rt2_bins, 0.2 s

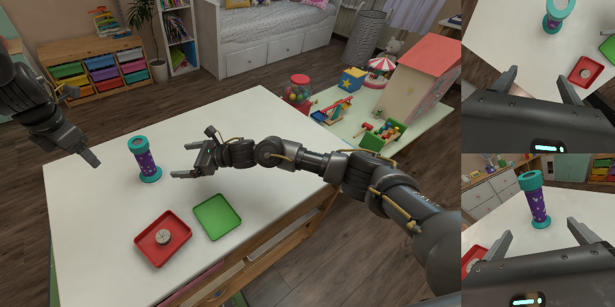R 626 44 893, 37 86 -34, 92 -39 0, 110. L 572 273 1019, 18 -3 -98, -64 -76 -10, 80. Camera 129 -15 1426, 67 -13 -73, -19 -98 0

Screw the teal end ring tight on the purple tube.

1 128 128 128 128 128 128 0 128 128 128 128 128 128 70
